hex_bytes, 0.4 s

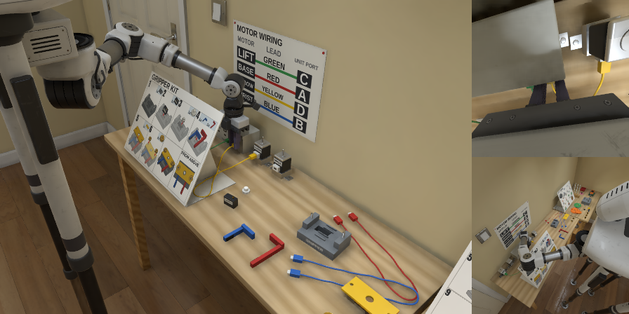R -6 726 1176, 1 100 0, 61 0 -79, 17. Base. Camera 766, 0 55 83, 100 0 0

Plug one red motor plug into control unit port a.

8018017D9800800800BAA800800800
